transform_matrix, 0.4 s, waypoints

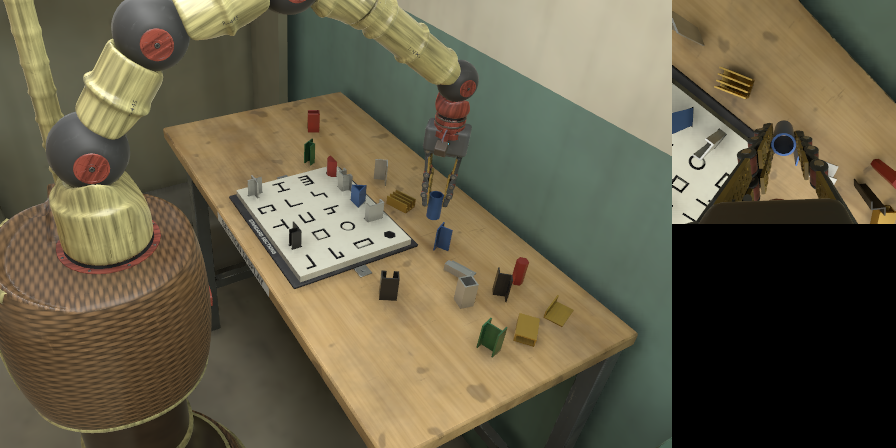R 733 0 104, 0 -1 -100, 78 -62 0, 30. Base. Camera 70 -939 876, 32 72 -61, 93 -37 4
matrix: 0.623 0.782 -0.005 0.733 0.782 -0.623 -0.005 0.000 -0.007 0.000 -1.000 0.104; gripper: 0.030
base: 0.000 0.000 0.000

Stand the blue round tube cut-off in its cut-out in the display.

matrix: 0.633 0.774 0.000 0.674 0.774 -0.633 -0.003 0.013 -0.002 0.001 -1.000 0.144; gripper: 0.000
